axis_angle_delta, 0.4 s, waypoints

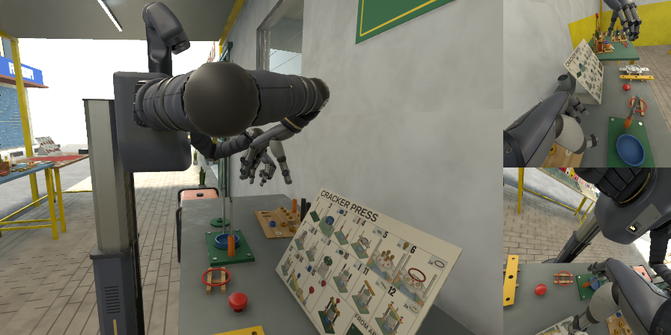R 318 -265 332, 0 0 -100, -80 60 0, 96, tips 15 -13 123, 21 106 124, 4 106 125, -13 107 122, -28 103 103. L 373 64 242, -38 -27 -88, -55 83 -2, 22, tips 15 -21 124, 15 -73 125, 6 -44 74, -10 -40 66, -21 -39 60. Base. Camera 162 -871 466, 20 97 -17, 98 -20 1

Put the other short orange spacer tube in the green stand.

right position: 0.0 0.0 0.0; thumb: 0.0 0.0 0.0; index: 0.0 0.0 0.0; middle: 0.0 0.0 0.0; ring: 0.0 0.0 0.0; little: 0.0 0.2 0.0
left position: 9.9 10.3 -3.4; rotation: 0.01 0.01 1.00 20.8; gripper: 2.2; thumb: 0.0 0.0 0.0; index: 0.0 0.0 0.0; middle: 0.0 0.0 0.0; ring: 0.0 0.0 -0.1; little: 0.0 0.0 0.0
